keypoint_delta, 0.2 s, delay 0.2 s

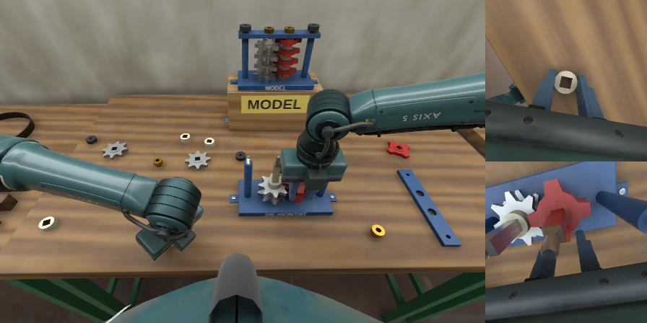R 127 410 300, 0 100 4, 100 0 2, 28. L -154 462 227, -29 93 24, 63 0 78, 29. Base. Camera 480, 0 72 70, 100 0 0

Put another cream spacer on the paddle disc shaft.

R522482470499500506499500506 L533463498488500482522500528 B500500500
